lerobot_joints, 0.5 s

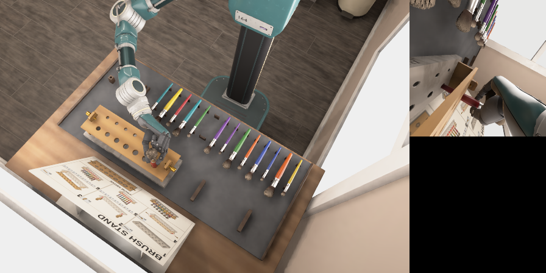R joints 42 45 -49 97 103 -27 -129, 637 -49 130, 91 33 -25, -36 93 -5, 6, tips 16 32 124, 15 60 125, 7 45 63, -10 43 56, -22 42 51. Torso joints 655. Base. Camera 857 191 1083, -36 -14 -92, -48 88 6
{"j1.pos": 42.3, "j2.pos": 44.8, "j3.pos": -49.5, "j4.pos": 97.4, "j5.pos": 103.0, "j6.pos": -27.5, "j7.pos": -129.1, "grip.pos": 6, "thumb_x.pos": 16.2, "thumb_y.pos": 32.0, "thumb_z.pos": 124.2, "index_x.pos": 15.5, "index_y.pos": 60.5, "index_z.pos": 125.4, "middle_x.pos": 6.7, "middle_y.pos": 45.1, "middle_z.pos": 62.8, "ring_x.pos": -10.0, "ring_y.pos": 43.3, "ring_z.pos": 55.7, "little_x.pos": -21.7, "little_y.pos": 41.7, "little_z.pos": 50.9, "t1.pos": 654.5, "forward.pos": 0.0, "left.pos": 0.0, "turn_left.pos": 0.0}

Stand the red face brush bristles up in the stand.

{"j1.pos": 41.3, "j2.pos": 44.3, "j3.pos": -49.1, "j4.pos": 96.8, "j5.pos": 103.4, "j6.pos": -27.4, "j7.pos": -130.5, "grip.pos": 10, "thumb_x.pos": 16.0, "thumb_y.pos": 29.0, "thumb_z.pos": 124.3, "index_x.pos": 15.3, "index_y.pos": 63.5, "index_z.pos": 125.6, "middle_x.pos": 6.7, "middle_y.pos": 45.1, "middle_z.pos": 62.7, "ring_x.pos": -10.1, "ring_y.pos": 43.5, "ring_z.pos": 55.6, "little_x.pos": -21.3, "little_y.pos": 41.7, "little_z.pos": 50.8, "t1.pos": 654.5, "forward.pos": 0.1, "left.pos": 0.2, "turn_left.pos": 0.0}
